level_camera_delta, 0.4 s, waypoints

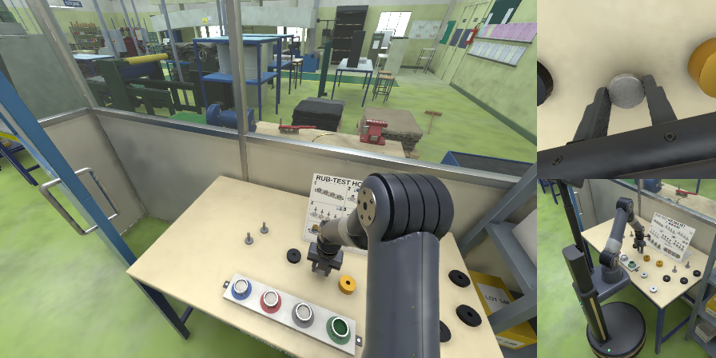R 194 719 383, 0 100 0, 93 0 -37, 37. Base. Camera 753, 0 61 79, 100 0 0

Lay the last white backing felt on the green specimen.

R517463374500500500498
